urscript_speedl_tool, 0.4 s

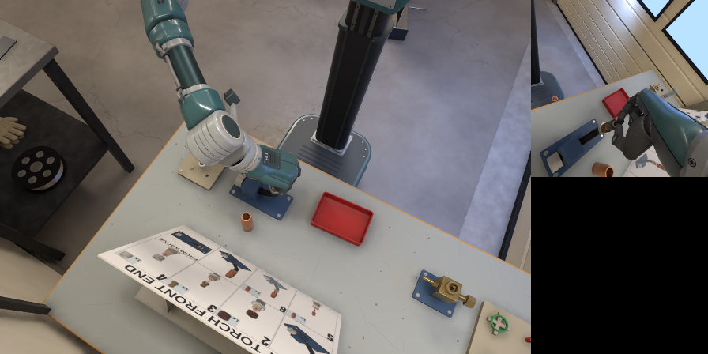R 21 710 320, 1 100 0, 100 -1 -1, 0, tips 17 35 106, 19 55 108, 7 45 63, -10 43 56, -22 42 51. Camera 863, 0 91 42, 100 1 0

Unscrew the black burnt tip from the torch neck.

speedl(in_tool([0.005, 0.005, 0.000, -0.01, 0.01, -1.92]), a=5)
rq_move(254)
set_thumb([0.000, 0.000, 0.000])
set_index([0.000, 0.000, 0.000])
set_middle([0.000, 0.000, 0.000])
set_ring([0.000, 0.000, 0.000])
set_little([0.000, 0.000, 0.000])
